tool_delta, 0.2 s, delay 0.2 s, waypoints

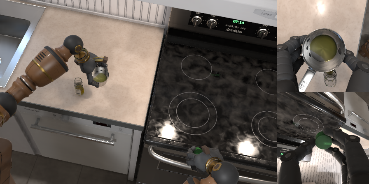R 288 1076 433, -9 80 59, -92 16 -35, 32, tips 0 -23 144, 23 11 146, 0 26 145, -23 10 146. L -98 1181 829, 38 92 4, -17 11 -98, 68, tips 0 44 145, 23 -37 146, 0 -41 146, -23 -35 146. Camera 1306, 6 84 54, 100 -7 0

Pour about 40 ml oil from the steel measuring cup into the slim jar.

R500500500500500500486t500528487i500487494m500480493r500488494 L545514581497514483486t500466492i500521496m500519497r500521496
